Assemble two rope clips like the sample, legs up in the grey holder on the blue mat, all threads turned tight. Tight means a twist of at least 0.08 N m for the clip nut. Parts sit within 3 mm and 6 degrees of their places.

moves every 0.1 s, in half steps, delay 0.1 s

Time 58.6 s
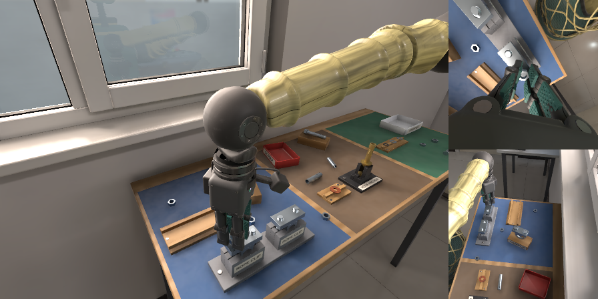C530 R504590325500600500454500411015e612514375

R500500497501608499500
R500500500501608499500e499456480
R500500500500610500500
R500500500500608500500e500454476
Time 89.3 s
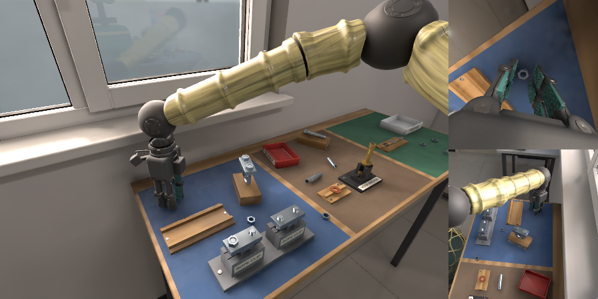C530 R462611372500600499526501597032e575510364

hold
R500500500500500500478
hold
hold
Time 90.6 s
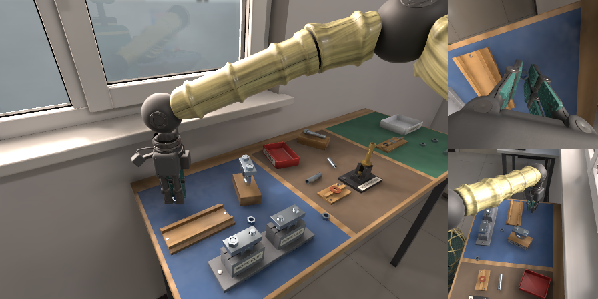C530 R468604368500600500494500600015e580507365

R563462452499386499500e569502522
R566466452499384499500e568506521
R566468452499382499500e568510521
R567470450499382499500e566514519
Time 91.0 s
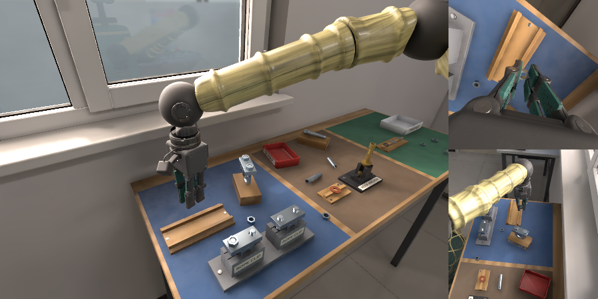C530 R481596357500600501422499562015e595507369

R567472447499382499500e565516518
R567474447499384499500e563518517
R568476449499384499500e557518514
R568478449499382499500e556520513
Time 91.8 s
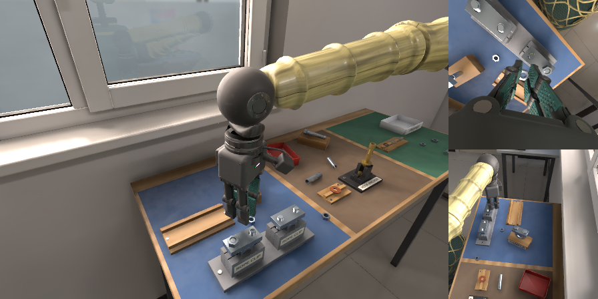C530 R510586335499600501451500413015e621514375

R544496467499448499500e529512504
R526502478499474499500e516508501
R511502488499490499500
hold
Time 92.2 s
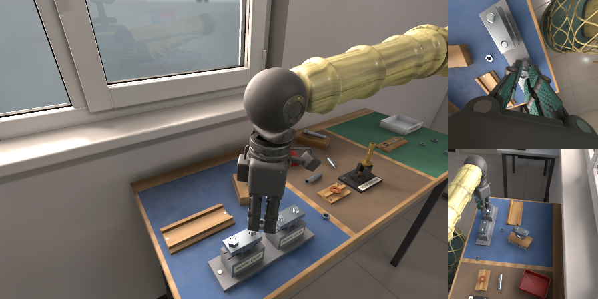C530 R518585329500600500482500402015e628517376

hold
hold
R494502503500490500500
R489504503500478500500
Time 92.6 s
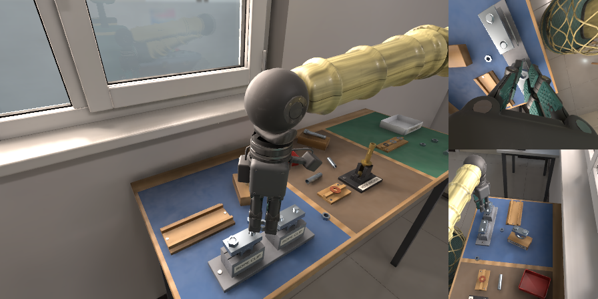C530 R518585329500600500483500401015e628517376

R482508505500466500500
R480512507500460500500e481524509
R485516505500470500500
R492516503500484500500
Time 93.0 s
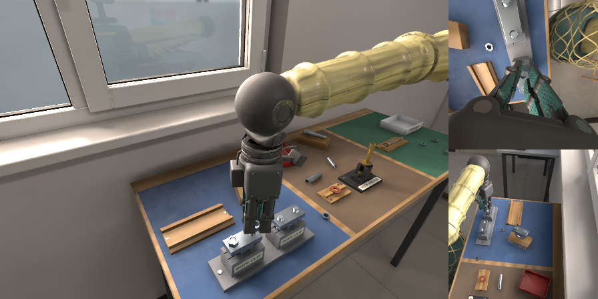C530 R515587330500600500508500400015e625520378

R496512502501492501500
R497506500501504501500
R500504500500544500500e498490496
R500502500500584500500
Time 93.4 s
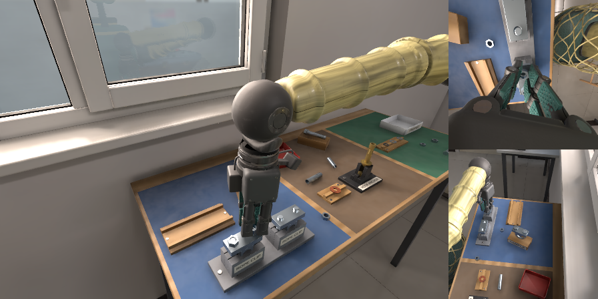C530 R514589331500600500508500400015e624522378

R500502500500604500500e502468489
R500502497501608499500e499468489
R499500499501580499500
R499496499500536500500
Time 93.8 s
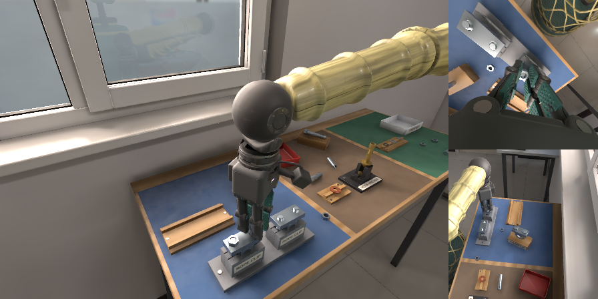C530 R514589331500600500439500421015e624516376

hold
R500496500
R500498500500500500500
hold
hold
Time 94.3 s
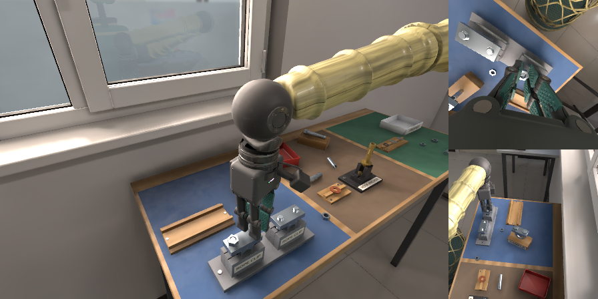C530 R514589331500600500433500426015e624514375

R500500500500544500500e500486494
R500504500500588500500
R499502499500606500500e499460483
R499502499501606499500e498464485
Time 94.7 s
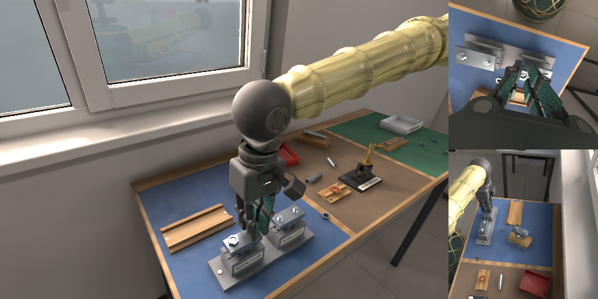C530 R514589331500600500409500460015e624510374

R500502500501606499500
R500502500500606500500e498458479
R500502500500608500500e498460479
R500502500501608499500e495456476
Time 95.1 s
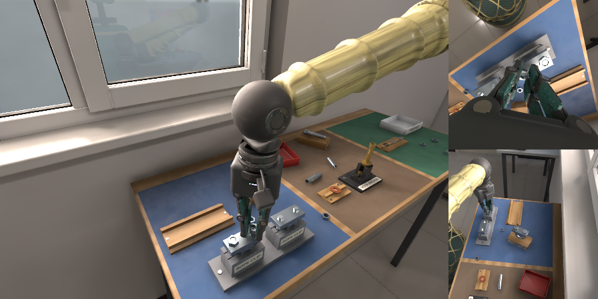C530 R514589331500600500407500536015e624501370

R500502500501608499500
R500502500501610499500e490450469
R500502500501610499500
R499502501500612500500e488448465
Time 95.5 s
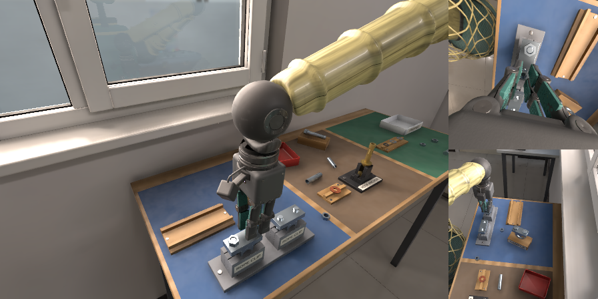C530 R514589331500600500462500593015e622491364

R497502500500612500500
R499502499501612499500e482444457
R500502500501612499500
R500502500501612499500e478442447
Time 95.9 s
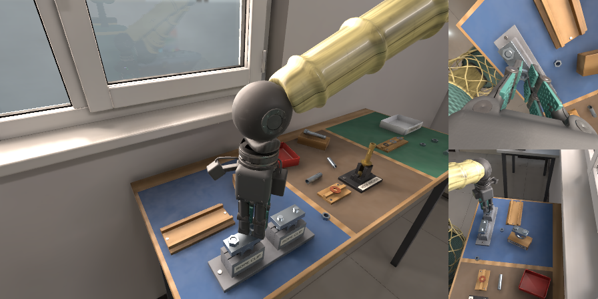C530 R514590331500600500543500590015e619479355

R500502500501616499500
R499502501501616499500e468436434
R497502500501618499500e464438430
R500502500501618499500
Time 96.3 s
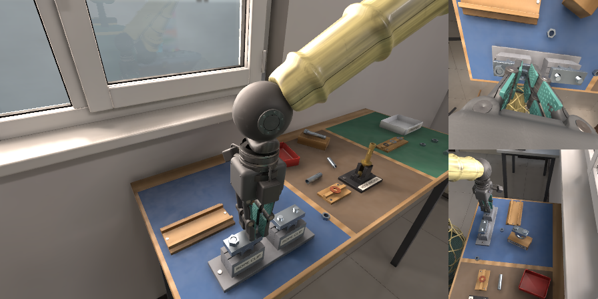C530 R514590331500600499597500526015e614466343

R500502500501612499500e458442418
R500500500501574499500
R499500501
hold
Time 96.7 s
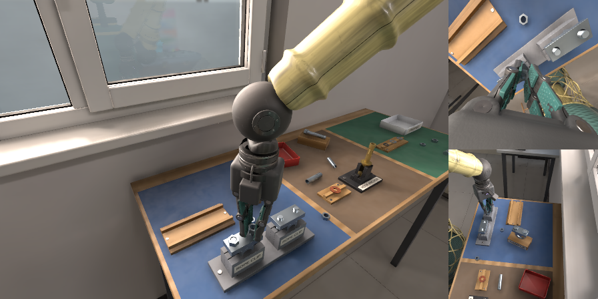C530 R514590331500600500592500462015e606455328

R500500500501500501500
hold
hold
R499500499500450500513e520528543
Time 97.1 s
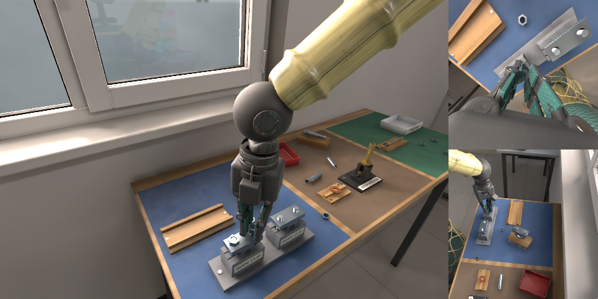C530 R514590331500600500592500462015e606455327

R499500499500400500500
R500502503499382501500e542564587
R500500500499380501500
R499500499500380500500e533568573
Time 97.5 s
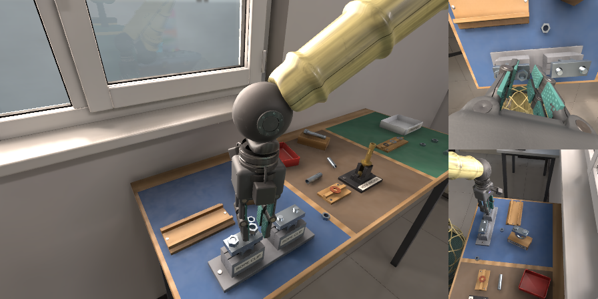C530 R514590331500600500596500529028e612463339

R500500500500382500500
R500500500497384500500e526568561
R499500499499384501500e521566557
R499502499500386500500e515562549
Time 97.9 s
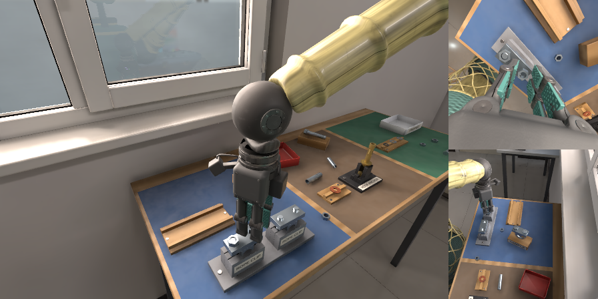C530 R514590331500600500539500592028e619477354

R500500500500388500500
R500500500500388500500e513556539
R500500500499390501500
R499502499499390501500e507554534
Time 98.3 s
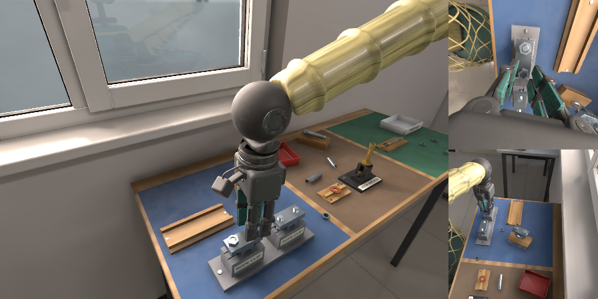C530 R514590331500600500458500591028e622490363

R499500499500392500500
R500500497500392500500e504546525
R500500500500392500500e506550527
R500502500499392501500
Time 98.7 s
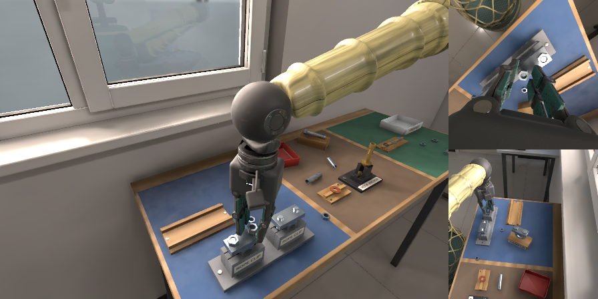C530 R514590331500600500405500532028e623500369

R500500500499392501500e504544520
R500500497500392500500
R499500499500392500500e499542518
R497500500500390500500
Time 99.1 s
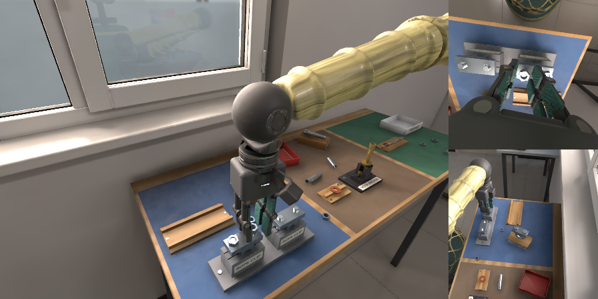C530 R514590331500600500411500454028e624510374

R500502500500392500500e501542517
R500500500499394501500
R500500500499396501500e502538513
R500500500500398500500e498538511
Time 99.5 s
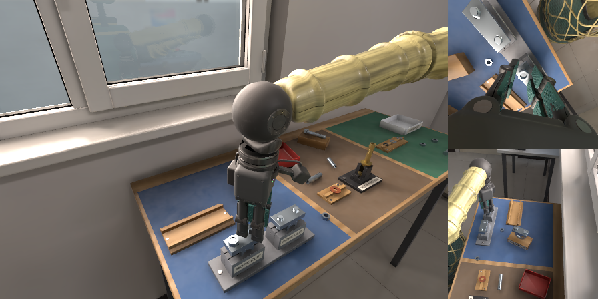C530 R514590331500600500470500404028e624518377

R500500500500422500481
R499500499500498500500
R499500499500570500500e498476493
R499500499501600499500e500470492
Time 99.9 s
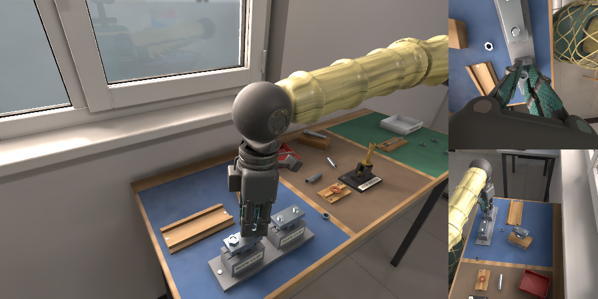C530 R514590331500600500497500400015e624522378

R500500500500604500500
R500500500500604500500e502462486
R500500500501608499500e498466487
R499500499501610499500
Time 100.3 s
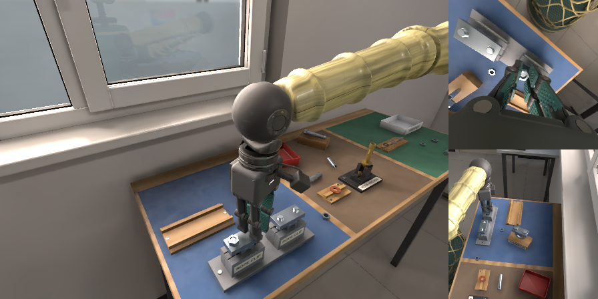C530 R514590331500600500428500431015e624515376

R499500499500608500500e499460483
R499500499500608500500e499462483
R500500500500608500500e496462480
R500500500501608499500e496456478
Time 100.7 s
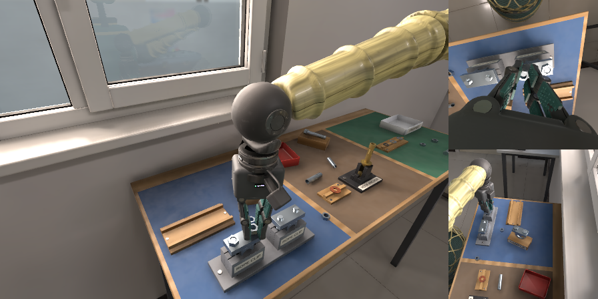C530 R514590331500600500400500504015e624507372

R499500499501608499500e495454476
R499500499501610499500e493452475
R500500500501610499500
R500500500501608499500e492450471
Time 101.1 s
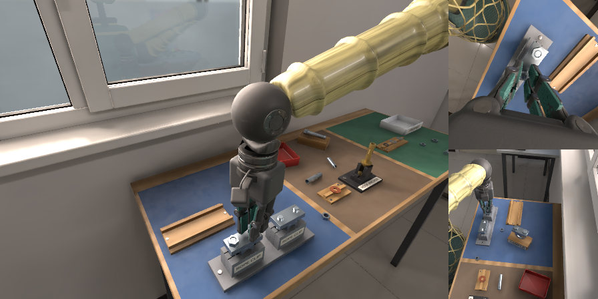C530 R514590331500600500434500575015e623497367

R500500500501610499500e490452469
R499500501501612499500e487448464
R499500499501614499500e487442458
R499500499503614500500e484440453
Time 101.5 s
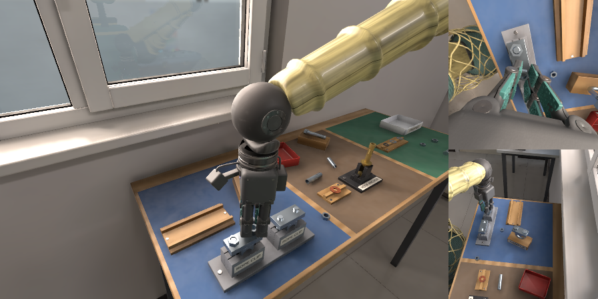C530 R514590331500600499510501600015e621486360

R500500500501614499500
R500500500501616499500e478436444
R499500501501620499500
R497500500501620499500e468434431
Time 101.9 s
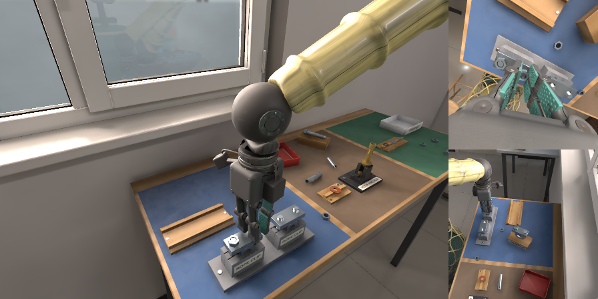C530 R514590331500600499582500557015e617473350

R499500499501620499500e465438428
R500500500501620499500
R500500500503596500500e466448431
R500500500503550500500
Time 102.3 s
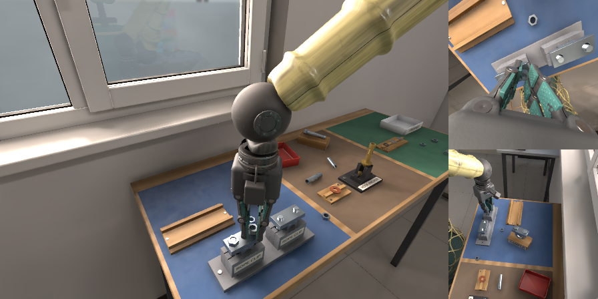C530 R514590331500600499597500474015e609459334

hold
hold
hold
hold
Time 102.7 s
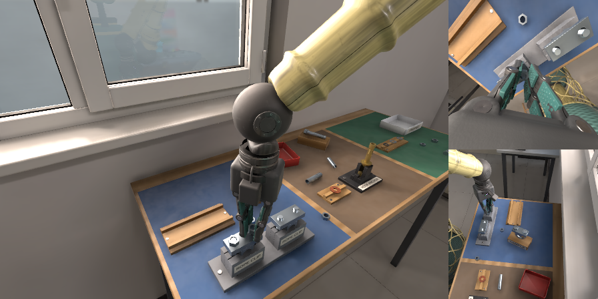C530 R514590331500600500592500462015e607456330

R499500499500450500513
R499500499499400501500e536552570
R500500503499382501500e544568586
R500500503500382500500
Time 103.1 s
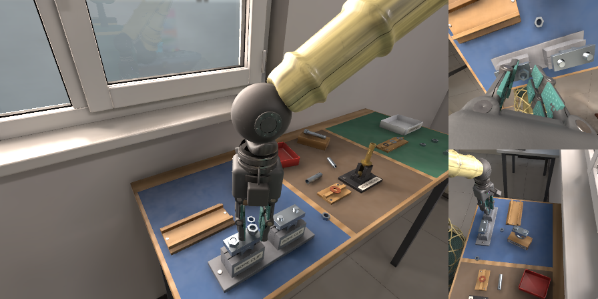C530 R514590331500600500600500507028e610461336

R499500499500380500500e530568571
R500500497500380500500
R501502501499384501500e524566560
R500500500499386501500e520566556
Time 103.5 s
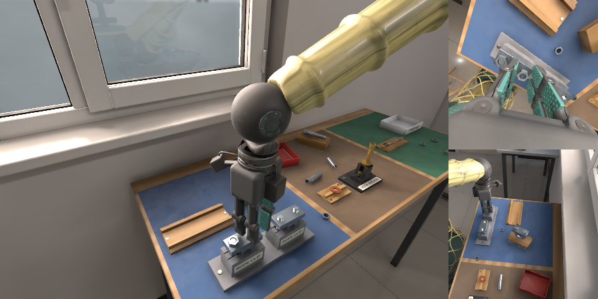C530 R514590331500600500557500582028e617475351

R499500499500386500500
R499502499500386500500e512558540
R500500497500390500500
R500500500499390501500e512556535
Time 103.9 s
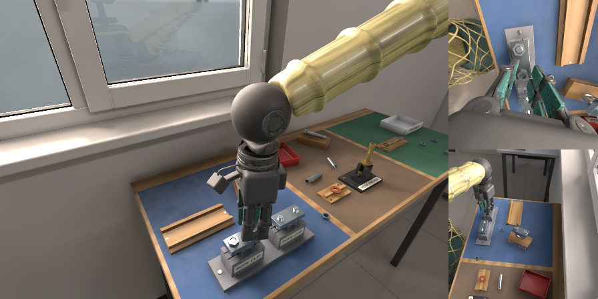C530 R514590331500600500477500597028e621488362

R500500500499390501500e510554533
R500500500500392500500e506552529
R500500500500392500500
R499500499500392500500e504544522
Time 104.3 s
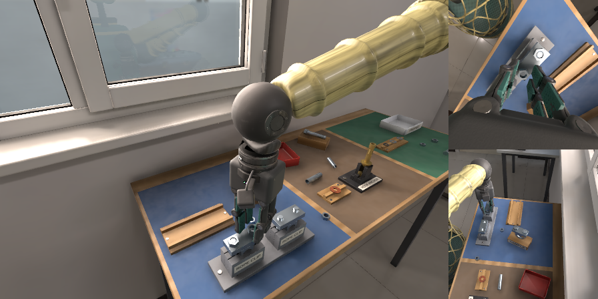C530 R514590331500600500414500550028e623499369

R500500500500392500500
R500502500500392500500e502546521
R499500499499392501500
R500500500499392501500e502544518
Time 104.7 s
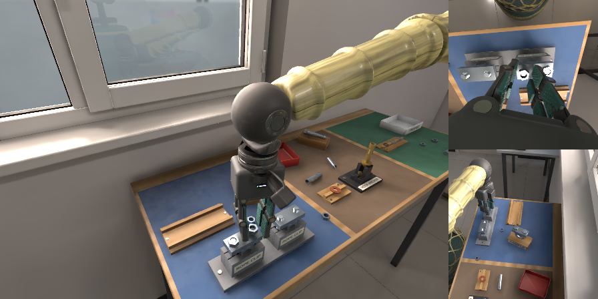C530 R514590331500600500404500473028e624508373

R500500500500392500500
R501502499500394500500e498540514
R499500499500396500500
R500500500500396500500e499538513
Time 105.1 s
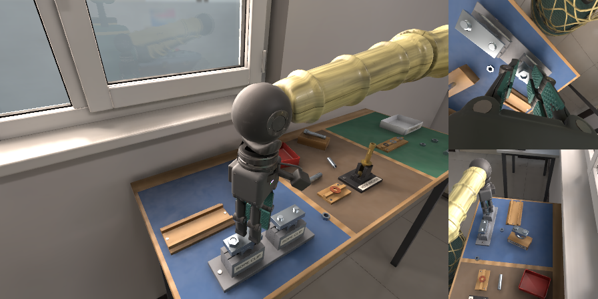C530 R514590331500600500452500412028e624517377

R500500500500396500500
R500500500499422501481e500528508
R500498500500498500500
R500500500500570500500e498482493
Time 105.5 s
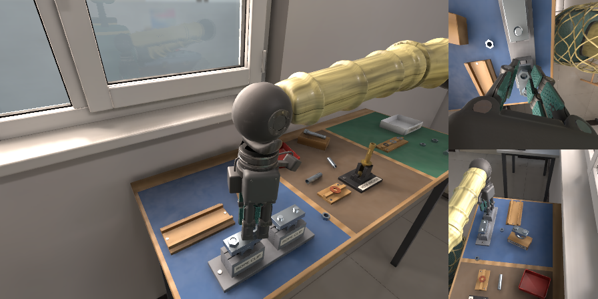C530 R514590331499600500511500401018e624524379

R499500499501600499500
R499500499500604500500e502466489
R499500499500606500500e499468489
R500500500500608500504
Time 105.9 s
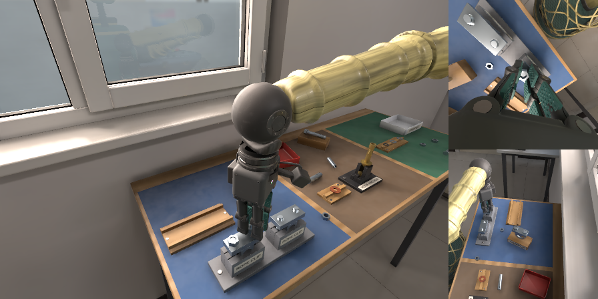C530 R514590331500600500443500418015e624518377

R500500500501608499500e498462485
R499500499501608499500
R499500499500608500500e495462482
R499500499500608500500
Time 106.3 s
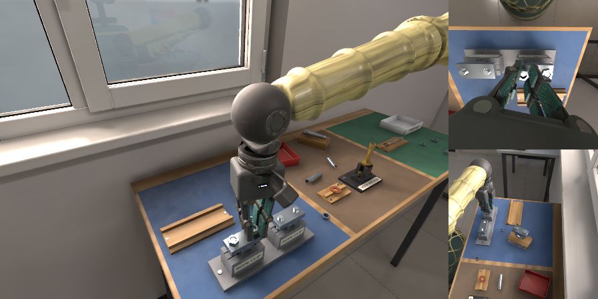C530 R514590331500600500401500485015e624509373

R500500500501608499500e496458480
R500500500501608499500
R500500500501608499500e496456478
R500500500501608499500
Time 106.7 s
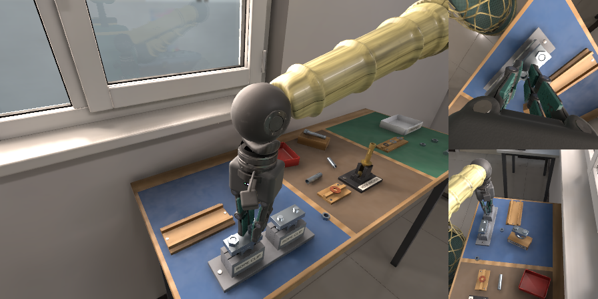C530 R514590331500600500420500560015e623500369

R499500499501608499500e493452472
R499500499501610499500e492454471
R500500500501610501500
R500500500500610500500e488446462
